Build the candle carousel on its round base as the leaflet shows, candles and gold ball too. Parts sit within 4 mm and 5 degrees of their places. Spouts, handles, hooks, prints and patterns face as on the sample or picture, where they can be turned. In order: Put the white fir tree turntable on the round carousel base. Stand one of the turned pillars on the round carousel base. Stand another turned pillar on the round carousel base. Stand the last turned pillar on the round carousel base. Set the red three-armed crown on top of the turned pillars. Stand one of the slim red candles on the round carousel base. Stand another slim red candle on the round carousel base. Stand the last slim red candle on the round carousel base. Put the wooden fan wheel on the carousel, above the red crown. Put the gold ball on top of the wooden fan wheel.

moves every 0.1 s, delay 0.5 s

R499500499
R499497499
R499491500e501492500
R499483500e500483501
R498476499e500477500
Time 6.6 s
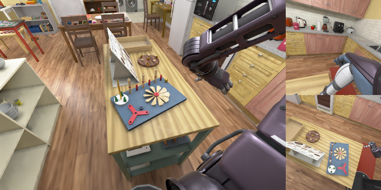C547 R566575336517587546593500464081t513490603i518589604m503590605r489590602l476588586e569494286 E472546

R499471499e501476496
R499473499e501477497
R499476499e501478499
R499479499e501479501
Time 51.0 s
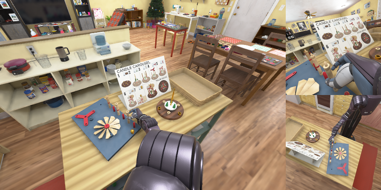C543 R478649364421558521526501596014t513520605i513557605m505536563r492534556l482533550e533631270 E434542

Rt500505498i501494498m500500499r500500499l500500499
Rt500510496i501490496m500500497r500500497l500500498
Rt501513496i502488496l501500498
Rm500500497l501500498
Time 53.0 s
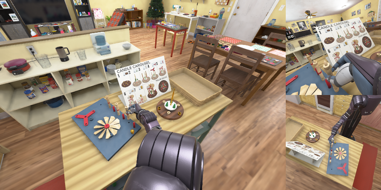C543 R478638369423560521526500597005t513527604i513550605m506538553r492534548l482534544e534630278 E434542

R512469541498510492500
R516474537498516494500
R518479533498519495500
R521484529499520496500
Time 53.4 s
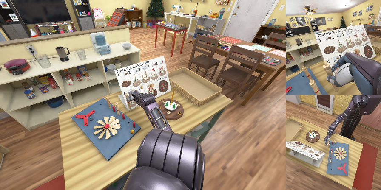C543 R480622387431570519527501596005t513527604i513550605m506538553r492535547l482535543e534623299 E434542

R523488526500521498500
R526493522500521499500e493491513
R528496519500521500500e496492510
R530500515501521500500e492498505
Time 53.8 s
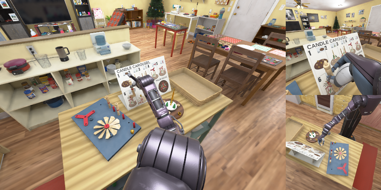C543 R486614400441576528543501590005t513527604i513550605m506538553r492535547l482535543e530614314 E434542

R530504511502520501500e489502500
R530508506503520502500
R530509504504521502500
R530512501504521502500
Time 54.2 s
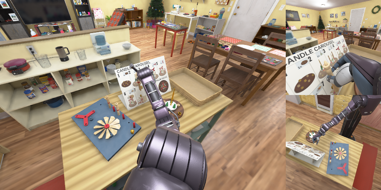C543 R496610411452577543567501574005t513527604i513550605m506538553r492535547l482535543e527610320 E434542

R529514499504520502500
R529516497505520501500
R528516496506520501500e482510491
R527518494506520501500e478510491
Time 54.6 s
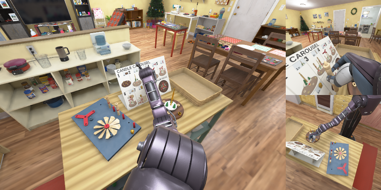C543 R511613415466573559587500549005t513527604i513550605m506538553r492535547l482535543e523612319 E434542

R526520492506520501500
R526522491506520501500
R527524490507520500500
R525524490506518499500
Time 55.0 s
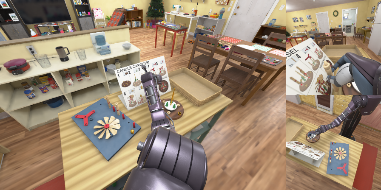C543 R522619415480569570596500527005t513527604i513550605m506538553r492535547l482535543e519615316 E434542

R521523490505516499500
R515520492504512500500
R511516494502509500500
R507512495501507500500
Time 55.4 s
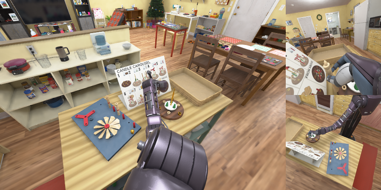C543 R533628413500563578600500500005t513527604i513550605m506538553r492535547l482535543e514618312 E434542

R503509497501505500500
R501506498
R500503499500501500500
hold
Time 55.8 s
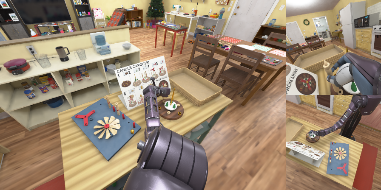C543 R541636410514558580598500482005t513527604i513550605m506538553r492535547l482535543e513619311 E434542

hold
hold
hold
hold
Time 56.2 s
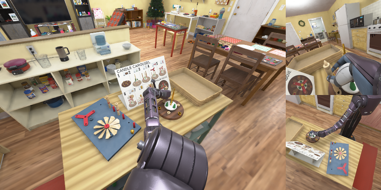C543 R542639409518558580598500478005t513527604i513550605m506538553r492535547l482535543e513619312 E434542

hold
R500498498
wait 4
R499501499500500499500
R499502498501500499500
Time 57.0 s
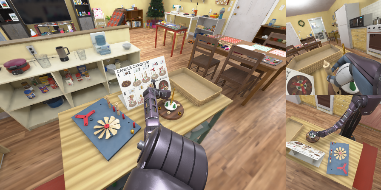C543 R542639409518558580597500478005t513527604i513550605m506538553r492535547l482535543e513619311 E434542

R499503497t504519493r499501500
R499503497501500499500
R500503498
R500504499
R500505499
R499505499
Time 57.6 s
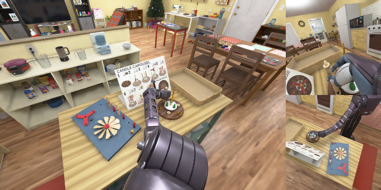C543 R542640409518557580597500478005t513527604i513550605m506538553r492535547l482535543e513619311 E434542

R499505499t500519493
R499506499
R499499500
R499499500
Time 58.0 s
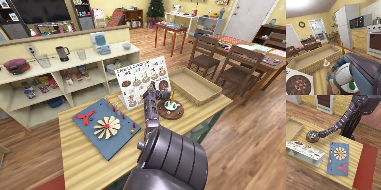C543 R542641408519556580597499478005t515527604i513550605m506538553r491536547l482535543e513620311 E434542

hold
hold
hold
hold
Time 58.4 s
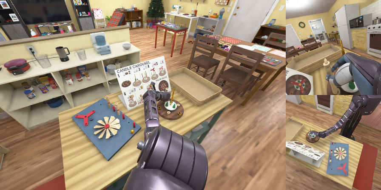C543 R542642409519556581597499478004t516527604i514550605m506538553r491536547l482535543e513620312 E434542

R499499499t499518493
R499498499
R500497499
R500497499
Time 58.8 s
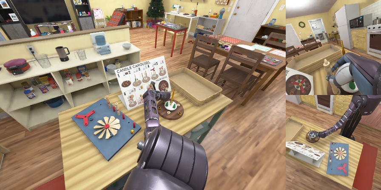C543 R542642409519556580597499478005t515527604i513550605m506538553r491536547l482535543e513620311 E434542

R499497498500500498500
R498498498499500496500
R498499498498500495500
R499499499498500495500
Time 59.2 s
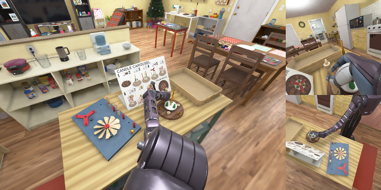C543 R542641408519557580597499478005t514527604i513550605m506538553r491536547l482535543e513620311 E434542

R499499499
R499499499500500498500
hold
hold
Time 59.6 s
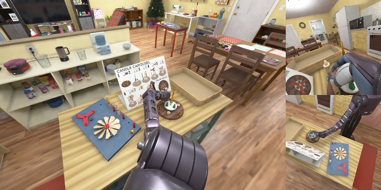C543 R542641408521557580597496478005t513527604i513550605m506538553r491536547l482535543e513620311 E434542

hold
R500499499501500502500
R501499499502500505500
R501500499502500505500
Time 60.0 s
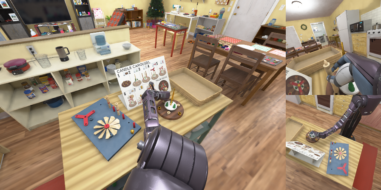C543 R542641408523557579597491478005t513527604i513550605m506538553r491536547l482535543e513619311 E434542

R501502499501500503500
R500505499
R500506499
R499505499
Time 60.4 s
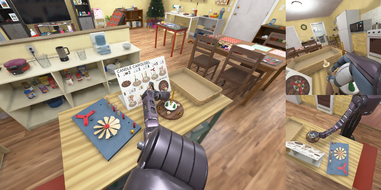C543 R542641408522557580597494478005t513527604i513550605m506538553r491536547l482535543e513620311 E434542

R499506499
R499507499
R500499500
R500498500
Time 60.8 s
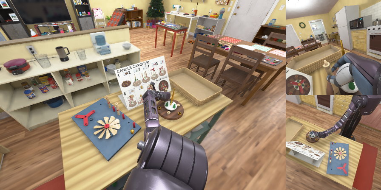C543 R542643408520556580597497477005t514527604i513550605m506538553r491536547l482535543e513620311 E434542

hold
hold
hold
hold
